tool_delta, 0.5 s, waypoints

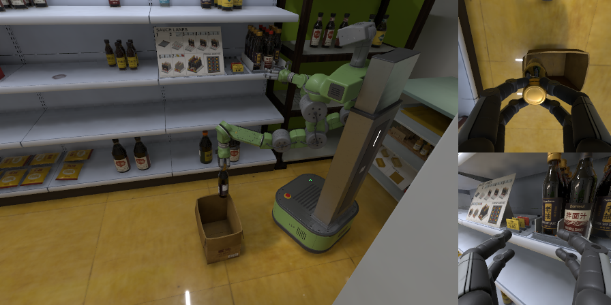R 279 528 1581, -70 0 71, 71 0 70, 74, tips 19 -45 147, 18 45 147, -18 45 147, -18 -44 147. L -8 937 1105, 0 100 0, 23 0 -97, 14, tips 20 14 145, 18 -16 145, -18 -15 145, -18 15 145. Base. Camera 1489, 2 60 80, 100 -3 0

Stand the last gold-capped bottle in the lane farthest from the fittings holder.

R335382498520500500500t500500500i500500500m500499500r500500500 L492309475501500518486t498471482i501543471m501542470r501458471 B500500500
